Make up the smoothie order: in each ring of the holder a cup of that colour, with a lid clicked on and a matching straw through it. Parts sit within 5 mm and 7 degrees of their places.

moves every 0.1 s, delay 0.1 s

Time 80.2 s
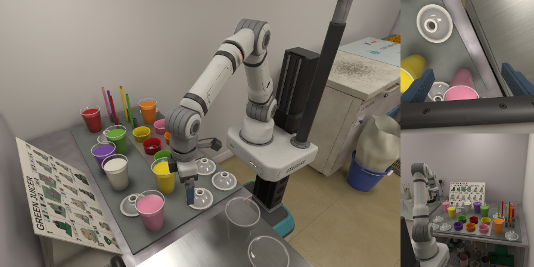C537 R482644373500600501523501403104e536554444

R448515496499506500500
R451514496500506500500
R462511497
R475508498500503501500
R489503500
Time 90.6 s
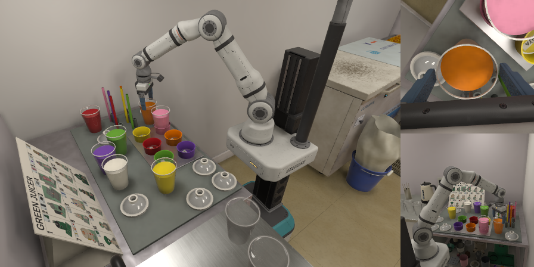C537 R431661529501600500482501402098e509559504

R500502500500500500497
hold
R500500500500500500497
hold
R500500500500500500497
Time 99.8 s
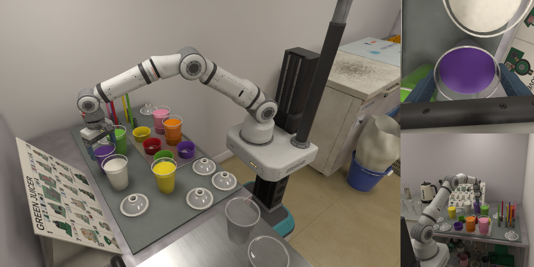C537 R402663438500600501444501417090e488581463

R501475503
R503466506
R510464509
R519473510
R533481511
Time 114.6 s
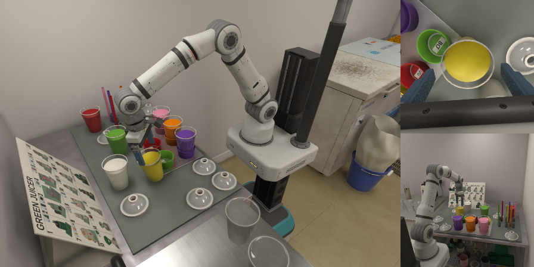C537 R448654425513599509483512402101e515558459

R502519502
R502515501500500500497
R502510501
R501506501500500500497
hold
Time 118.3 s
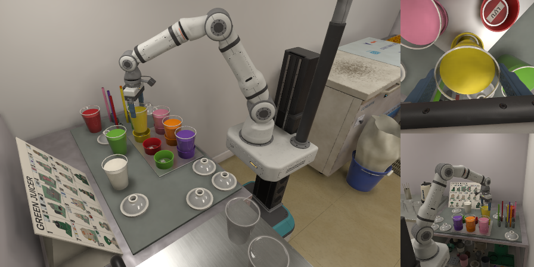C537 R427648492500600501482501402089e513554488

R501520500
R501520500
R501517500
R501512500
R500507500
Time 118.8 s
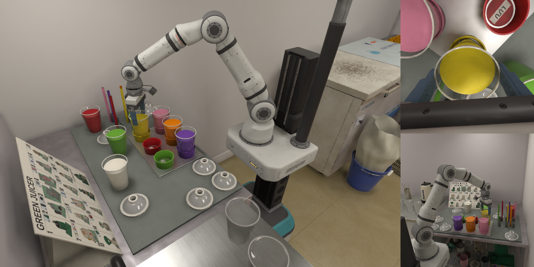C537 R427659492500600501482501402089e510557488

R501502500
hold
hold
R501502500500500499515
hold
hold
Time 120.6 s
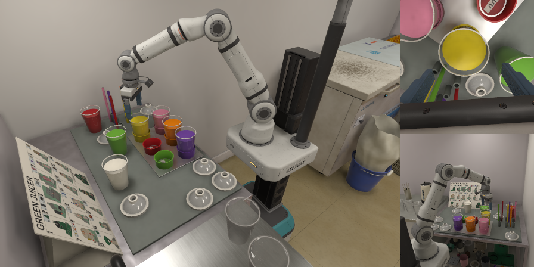C537 R421645491495600502478501402104e512555487

R447472505502505508500
R445479512502505509500
R443486516503506509500
R442496519503506509500
R442505521503506509500
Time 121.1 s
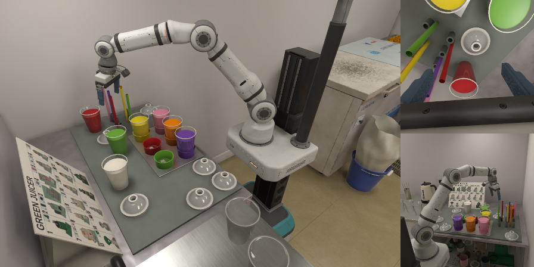C537 R395632495482598508468502405104e498566487

R446516521503507510500
R450527521504507510500
R457535522504507510500
R465538524503506510500
R476531520502505508500
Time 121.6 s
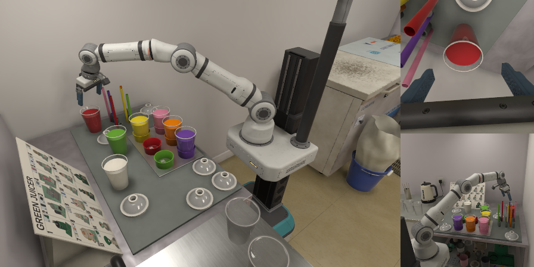C537 R369641506469593518457503410104e480588490

R485521513502503506500
R492510506
hold
hold
hold
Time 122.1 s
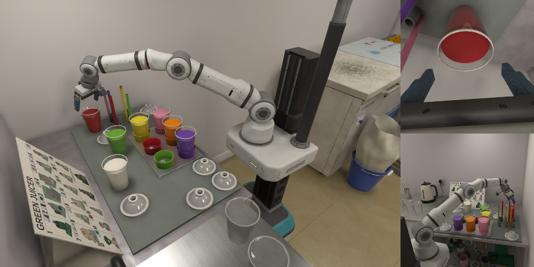C537 R361651513462590522452501412104e477594492

R500506500
R500513500500500500497
R501518500
R501519500
R500518500500500500497
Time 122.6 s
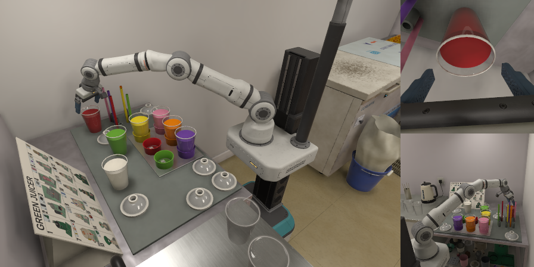C537 R362655512462590522452501412101e476595492

R500517500
R500511500500500500497
R501506500
R501502501500500500497
hold
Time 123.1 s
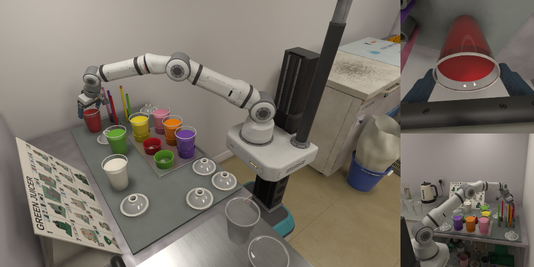C537 R362662512462590522452501412095e476596492

R500500500500500500497
hold
R500499500499500500497
hold
hold
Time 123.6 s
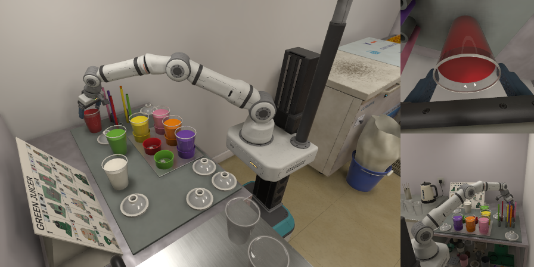C537 R362662513462590522452501412090e476596492

R500499500500500501500
hold
R500496500
R500491500
R499479497499499500500
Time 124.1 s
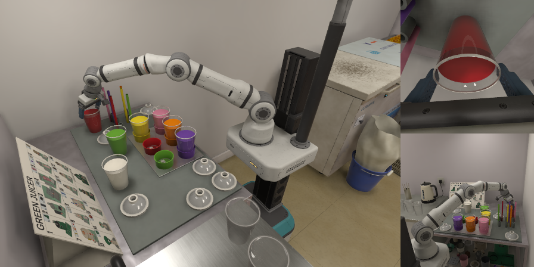C537 R362662513462590522452501412090e476596492

R497464493500498501500
R499454486500498501500
R502450478500497501500
R511453474500497500500
R523459473500497501500
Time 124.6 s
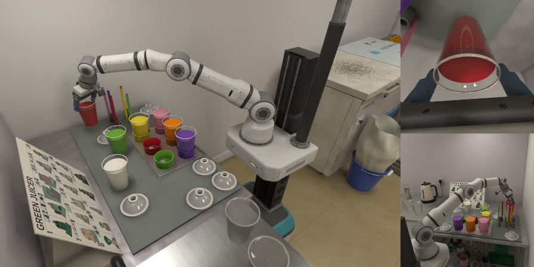C537 R361648508462590520455501411090e477594490

R536468474500497500500
R544473474
R548477475500498500500
R550480475500497500500
R551481475500497500500
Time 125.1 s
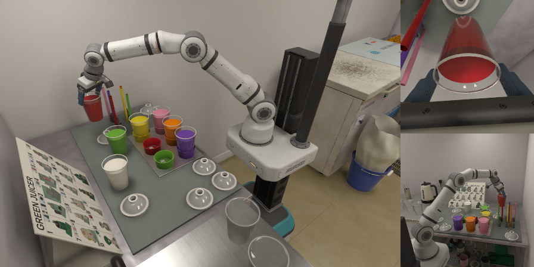C537 R377633494461590519459501409090e493571484

R551482474500497500500
R550484474499497500500
R550486473
R550489474500498500500
R551492474500497500500
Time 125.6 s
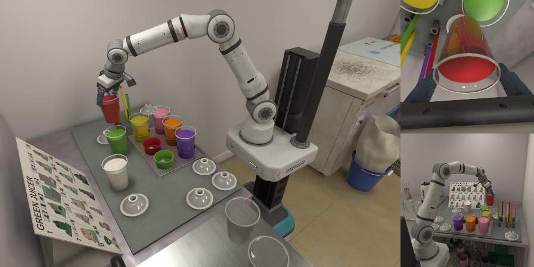C537 R402626480460590516464500407090e516553480

R551499477500497500500
R549508482500497500500
R546519488
R542529495500498499500
R537535500500497499500
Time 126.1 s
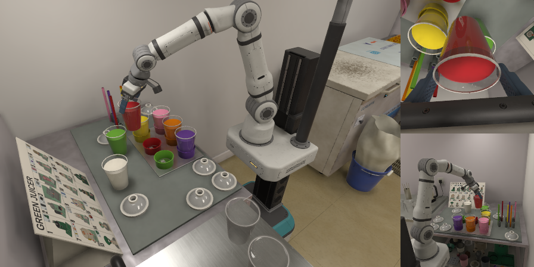C537 R426630469458590514468500405090e536544480

R531535504
R523528504500499500500
R515518503500499500500
R508509502
hold
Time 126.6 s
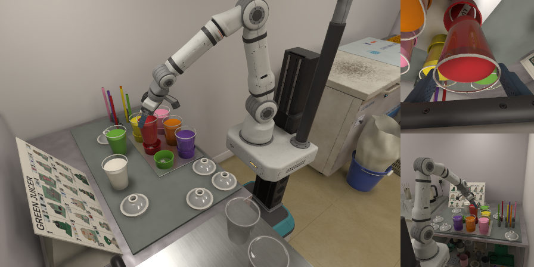C537 R440646469458590513472500404090e541543480

hold
R501496500
hold
hold
hold
R501496500
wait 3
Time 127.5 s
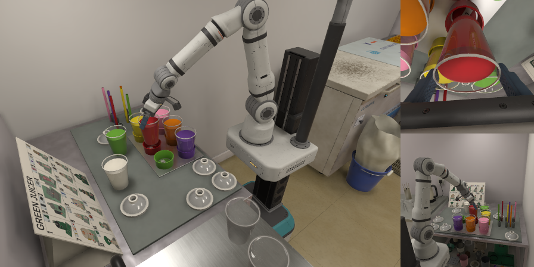C537 R441647469459590513472501404090e541543480

R501503500
R502509500
R502516500
R501519500
R501520500
R501518500
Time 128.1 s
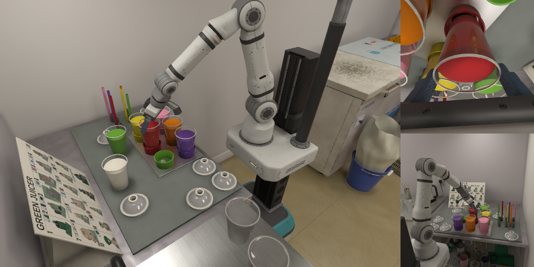C537 R441654469458590513472500404090e537544479

R501512500
R502507500
R502501500
hold
hold
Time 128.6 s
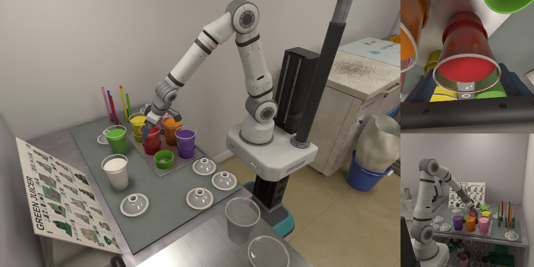C537 R441661469458590513472500404090e533545478

hold
R500501501500500499514
hold
hold
hold
R501500500
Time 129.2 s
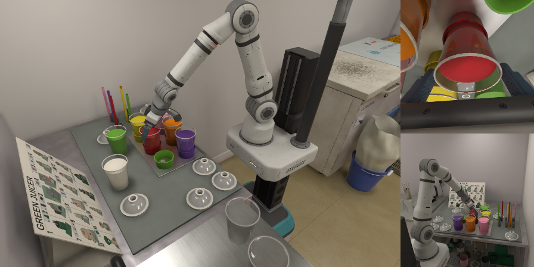C537 R441661469459590513472501404103e532546478

hold
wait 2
R500492500
R499483500
R497473500500499497500
R492469499499499493500
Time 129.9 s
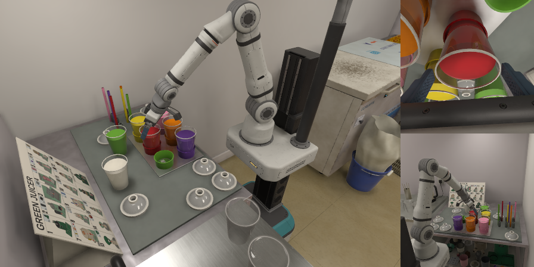C537 R441658469459590513472501404104e534545479

R478474497497498489500
R464484496497497486500
R453496495497496484500
R449503495496496483500
R449507495496496484500
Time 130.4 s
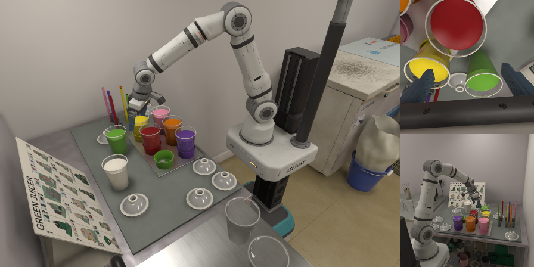C537 R428648468477597507476502403104e523549479

R452508496497496486500
R463507496498497489500
R475504498498498493500
R488501499
hold
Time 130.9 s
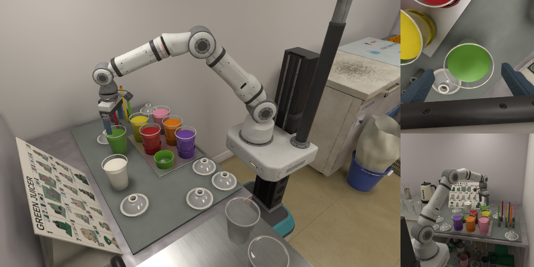C537 R407651467500600501482501402104e497568477

hold
hold
R500505500
R500512500500500500497
R500518500
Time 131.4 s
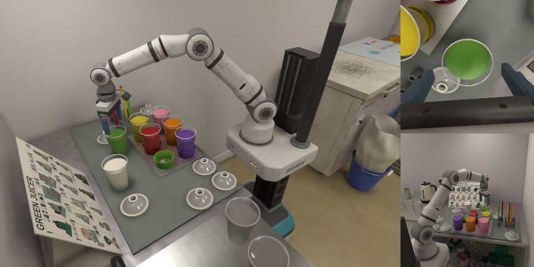C537 R406652467500600500482500402104e495569477

R500520500500500500497
R500519500
R500516500500500500497
R500510500
R500506500500500500497
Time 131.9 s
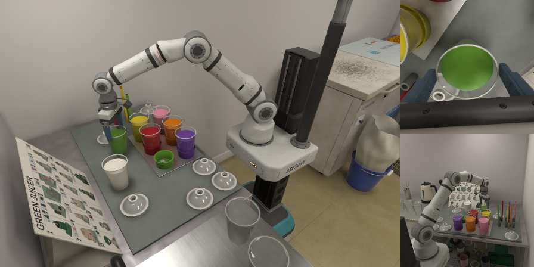C537 R406661467500600500482500402096e493571477

hold
R500501500500500500497
hold
R501499500500500500497
hold
hold
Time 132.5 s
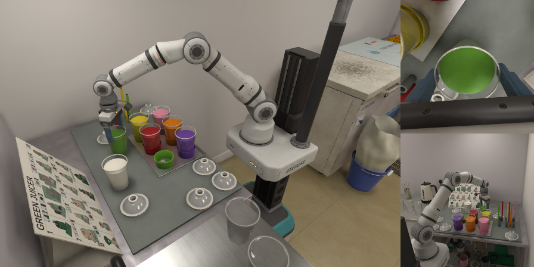C537 R406663467500600500482500402090e493572477

R501493500
R502486499
R507474494
R515465487
R527460477
R536463470
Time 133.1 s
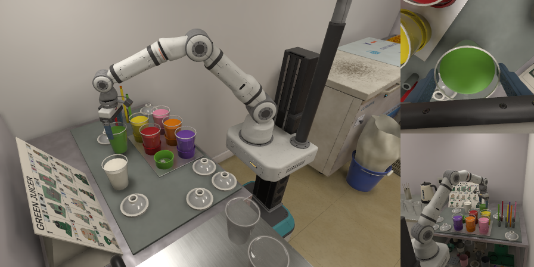C537 R409656464500600501482501402090e496568476

R542469466
R544476466
R546482469
R549487474
R552494485
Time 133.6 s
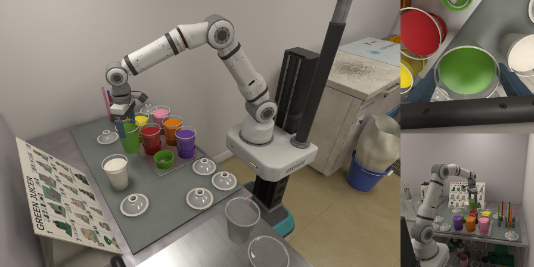C537 R428643448500600501482501402090e514555471

R553501495
R550507505
R544510510
R532508510
R520504507
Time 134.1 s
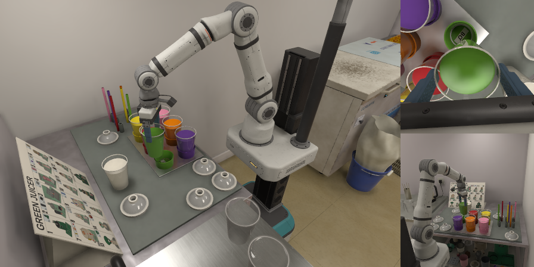C537 R453646444500600500482500402090e532546474

R509500503
hold
R501497500
hold
R501497500
R500502500
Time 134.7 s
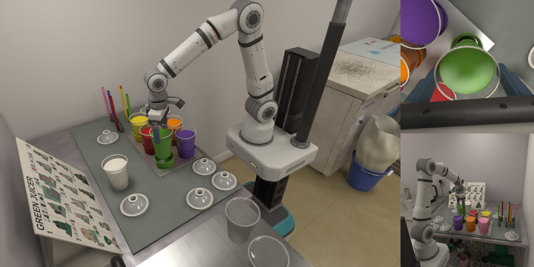C537 R459648446500600501482501402090e536545475

R500509501
R501515501
R501518501
R501519500
R500517500
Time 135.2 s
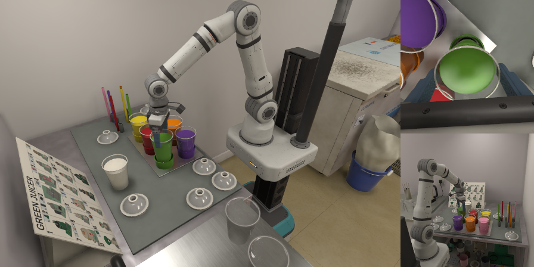C537 R459654446500600500482500402090e533546474

R500512500
R501506501
R501501501
R501498500
hold
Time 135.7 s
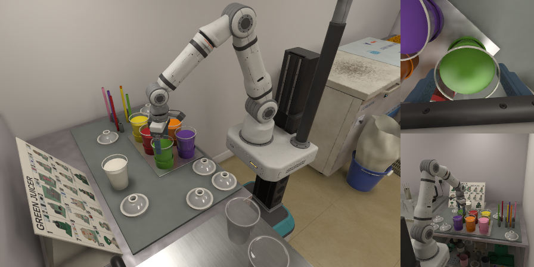C537 R459661446500600501482500402090e529547472

hold
R501501500500500500514
hold
hold
hold
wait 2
